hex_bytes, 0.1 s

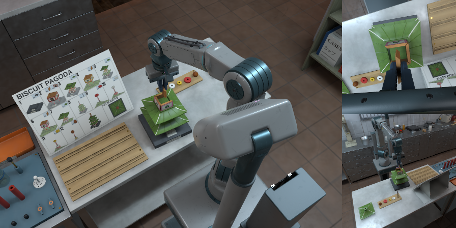R -40 935 784, -1 100 0, -92 -1 -38, 7. Base. Camera 1195, -1 82 58, 100 1 0

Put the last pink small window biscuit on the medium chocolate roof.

7FD7BD84C7F98027DCEDD800800800
